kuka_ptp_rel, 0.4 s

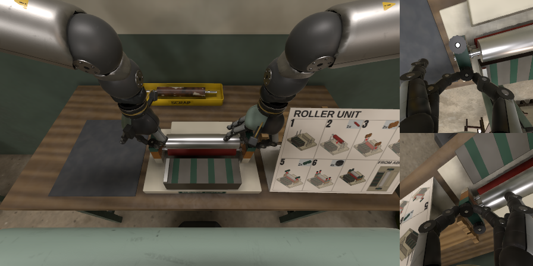R joints 129 38 -117 134 -68 21 120, 387 -162 133, -1 0 -100, 46 89 0, 21, tips 0 -21 145, 23 78 145, 0 18 146, -23 84 143. L joints 134 32 -123 134 -60 21 -102, 384 149 134, 0 1 -100, -32 -95 -1, 18, tips 0 19 144, 23 -78 145, 0 -17 145, -23 -85 142. Torso joints 712. Base. Head 0 55. Camera 124 0 558, 57 0 -82, 0 -100 0

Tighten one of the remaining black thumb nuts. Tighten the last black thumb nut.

R: PTP_REL {A1 0.24, A2 0.05, A3 0.22, A4 0.33, A5 -0.06, A6 0.19, A7 0.34}
R: GRIP(24.3)
R: SET_thumb({thumb_x 0.0, thumb_y -8.3, thumb_z 2.3})
R: SET_middle({middle_x 0.0, middle_y 10.2, middle_z 3.1})
R: SET_ring({ring_x 0.0, ring_y -1.4, ring_z 0.4})
L: PTP_REL {A1 0.17, A2 0.14, A3 0.10, A4 0.26, A5 -0.05, A6 0.04, A7 0.15}
L: GRIP(21.1)
L: SET_thumb({thumb_x 0.0, thumb_y 9.4, thumb_z 2.2})
L: SET_index({index_x 0.0, index_y -1.1, index_z -0.6})
L: SET_middle({middle_x 0.0, middle_y -11.7, middle_z 4.1})
L: SET_ring({ring_x 0.0, ring_y 1.3, ring_z 0.3})
